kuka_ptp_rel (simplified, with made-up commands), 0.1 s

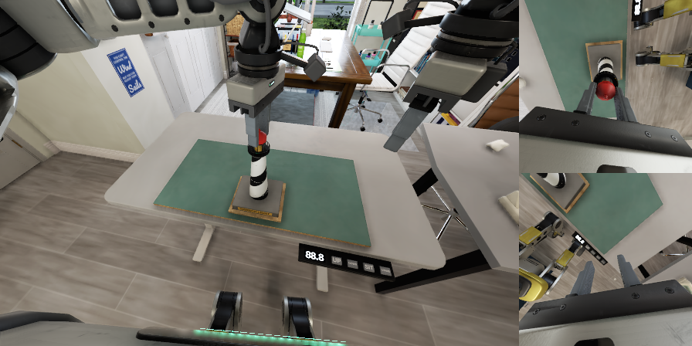R joints 125 53 -102 114 -65 96 7, 371 -211 291, 1 0 -100, 80 -61 0, 43. L joints 107 19 -91 95 -73 93 -39, 413 27 250, 0 0 -100, -90 43 0, 33. Torso joints 333. Base. Head 4 49. Camera 118 5 469, 65 4 -75, 7 -100 0

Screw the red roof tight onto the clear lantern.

L: PTP_REL {A1 -0.46, A2 -0.01, A3 0.51, A4 0.00, A5 -0.39, A6 0.40, A7 -11.69}
L: GRIP(25.2)
